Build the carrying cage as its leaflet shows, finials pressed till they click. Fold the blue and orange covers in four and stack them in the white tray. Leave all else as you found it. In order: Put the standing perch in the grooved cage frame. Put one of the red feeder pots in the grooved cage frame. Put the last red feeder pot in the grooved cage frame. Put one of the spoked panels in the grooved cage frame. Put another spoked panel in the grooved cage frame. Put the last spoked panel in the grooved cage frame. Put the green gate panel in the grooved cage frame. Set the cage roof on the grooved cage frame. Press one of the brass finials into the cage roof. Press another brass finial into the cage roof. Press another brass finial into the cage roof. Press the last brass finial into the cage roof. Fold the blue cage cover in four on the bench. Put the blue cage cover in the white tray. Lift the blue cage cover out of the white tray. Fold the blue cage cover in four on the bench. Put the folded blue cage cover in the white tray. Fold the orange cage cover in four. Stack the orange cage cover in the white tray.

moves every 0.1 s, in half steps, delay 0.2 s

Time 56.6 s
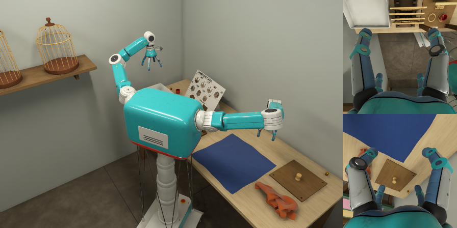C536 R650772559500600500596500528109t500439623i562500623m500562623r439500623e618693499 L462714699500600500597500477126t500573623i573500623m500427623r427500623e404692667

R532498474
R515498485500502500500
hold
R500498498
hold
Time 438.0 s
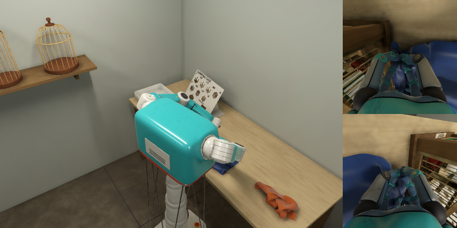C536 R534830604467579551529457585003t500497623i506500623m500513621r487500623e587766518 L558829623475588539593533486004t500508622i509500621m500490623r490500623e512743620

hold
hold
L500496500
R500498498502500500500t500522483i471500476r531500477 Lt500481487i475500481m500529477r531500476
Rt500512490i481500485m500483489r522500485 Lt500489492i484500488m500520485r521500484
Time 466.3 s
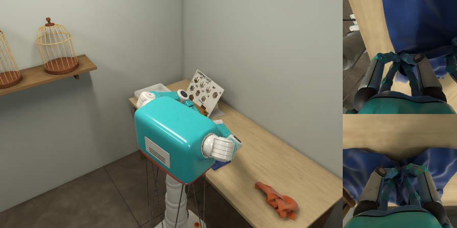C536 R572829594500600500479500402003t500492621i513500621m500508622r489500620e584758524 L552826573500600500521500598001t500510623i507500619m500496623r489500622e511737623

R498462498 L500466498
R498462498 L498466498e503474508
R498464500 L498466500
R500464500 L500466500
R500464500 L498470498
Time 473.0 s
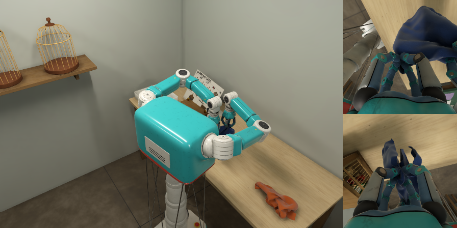C536 R589769582500600500447500415003t500492621i513500621m500508622r489500620e617723515 L563768570506600501553496585001t500510623i507500619m500496623r490500622e514701626

R520450471500520500500e524456471 L510452493503520484500
R520450471500520500500e520458475 L510452493503520484500
R518452471500522500500e518456475 L508452493503520486500
R516452469500522500500e518456471 L509452491503522486500
R516452469500520500500e516462471 L511452491503522484500e494486502
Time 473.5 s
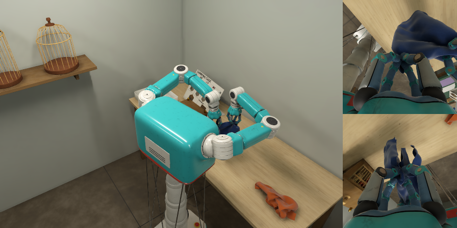C536 R595756575500600500432500427002t500492621i513500621m500508622r489500620e623711508 L566756569519598501567486573001t500510623i507500619m500496623r490500622e512694626

R514452469500522500500e514468473 L510452493505520484500e490472499
R514452469500522500500e512460469 L508454493507520484500
R512452469500522502500e510456469 L509452491509522485500
R512452469500524500500e508460470 L509452491509522485500
R512452469500526500500 L511452491511522485500
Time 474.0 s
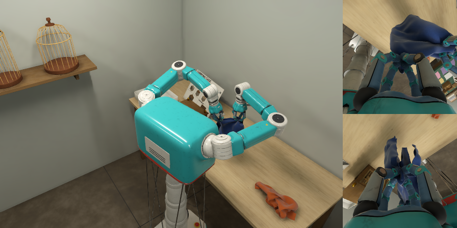C536 R599744567500600500418500442002t500492621i513500621m500508622r489500620e627700499 L570744567533594500577473558001t500510623i507500619m500496623r490500621e510686626

R512452469500526500500 L511454491511522485500
R510452467500524500500e504464468 L511452491511522485500
R508454468500524500500e500454468 L509452491511522485500
R508454468500524500500e500460468 L509452491511522485500
R506454466500524500500e500470470 L511452491509522485500
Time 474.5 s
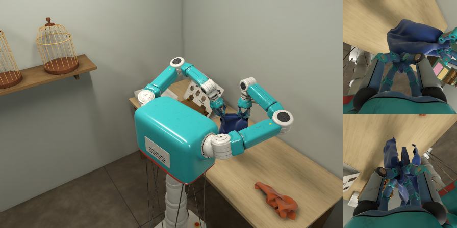C536 R603732558500600500407500462002t500492621i513500621m500508622r489500620e628691491 L573732565546589501582457538001t500510623i507500619m500496623r490500621e508680625

R506454466500524500500 L511454491509522485500
R506458468500524500500 L509456491511522487500
R503472480500516500500 L504470492507514490500
hold
hold
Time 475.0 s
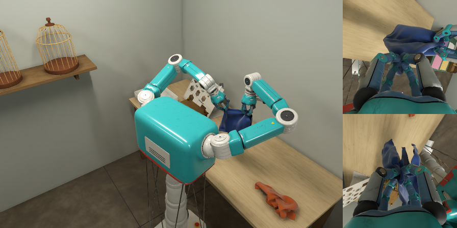C536 R605721551500600500401500483002t500493621i513500621m500508622r489500620e628685484 L576720562557582499581444517001t500510623i507500619m500496623r490500621e506676625

hold
hold
hold
hold
hold
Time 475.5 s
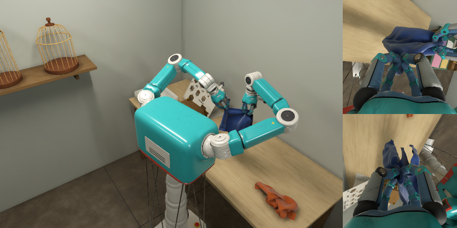C536 R605720550500600500401500484002t500493621i513500621m500508622r489500620e628684484 L577720562558582498581443516001t500510623i507500619m500496623r490500621e506676625

hold
hold
hold
hold
hold
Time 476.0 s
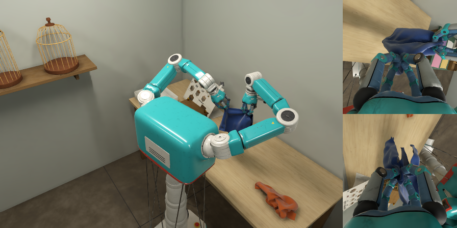C536 R605721550500600500401500484002t500493621i513500621m500508622r489500620e628684484 L577720562558582498581443517001t500510623i507500619m500496623r490500621e506676625

hold
hold
hold
hold
hold
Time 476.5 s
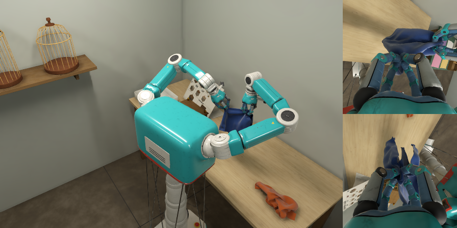C536 R605721550500600500401500484002t500493621i513500621m500508622r489500620e628684484 L577720562558582498581443517001t500510623i507500619m500496623r490500621e506676625

hold
hold
hold
hold
hold
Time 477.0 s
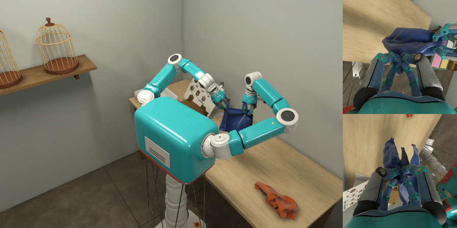C536 R605721550500600500401500484002t500493621i513500621m500508622r489500620e628684484 L577720562558582498581443517001t500510623i507500619m500496623r490500621e506676625

hold
hold
hold
hold
hold
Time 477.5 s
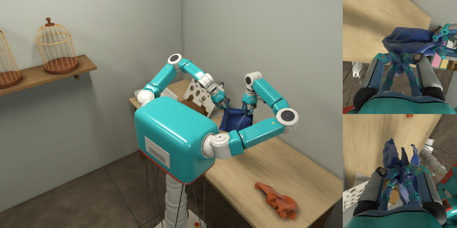C536 R605721550500600500401500484002t500493621i513500621m500508622r489500620e628684484 L577720562558582498581443517001t500510623i507500619m500496623r490500621e506676625

hold
hold
hold
hold
hold
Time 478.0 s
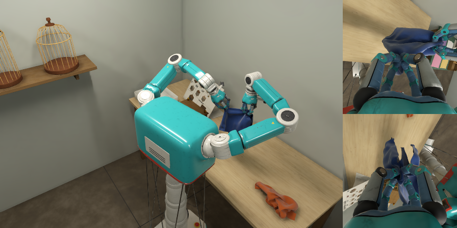C536 R605721550500600500401500484002t500493621i513500621m500508622r489500620e628684484 L577720562558582498581443517001t500510623i507500619m500496623r490500621e506676625

hold
B500500502
B500500506
B500500513
B500500521
R496496498 B500501527
